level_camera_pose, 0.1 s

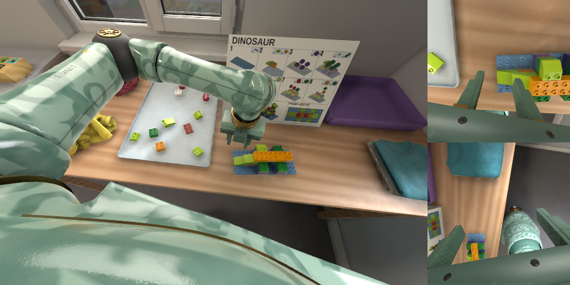R 558 150 71, 0 100 0, 24 0 -97, 110. L 78 410 227, 1 100 0, 97 -1 -26, 44. Base. Camera 506, 0 87 48, 100 0 0
R639538268500600500524500403110 L519602307501600500597499474044 B500500500

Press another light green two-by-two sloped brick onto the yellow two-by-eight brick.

L507605307500600500591500458044
